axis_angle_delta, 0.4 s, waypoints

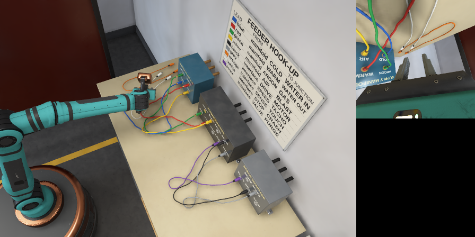R 849 -4 132, 54 56 -63, -73 69 -1, 33. Camera 374 -826 1352, 34 40 -85, 79 -62 3

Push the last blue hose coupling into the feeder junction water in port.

position: -9.0 -1.1 -2.7; rotation: -0.01 0.03 1.00 32.9
